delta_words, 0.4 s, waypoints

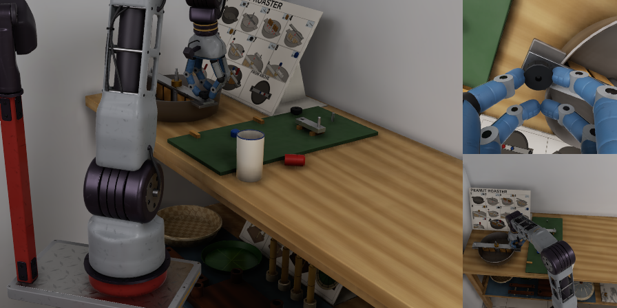R -47 567 1787, 4 99 9, -87 -1 49, 24, tips 18 -21 147, 18 19 147, -18 7 143, -18 -7 143. Camera 656, 1 38 92, 100 -2 0

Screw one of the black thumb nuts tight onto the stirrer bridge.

R right 7 down 1 near 13 cw 53 tipleft 1 close 15t501512496i501486495m500498499r500502499
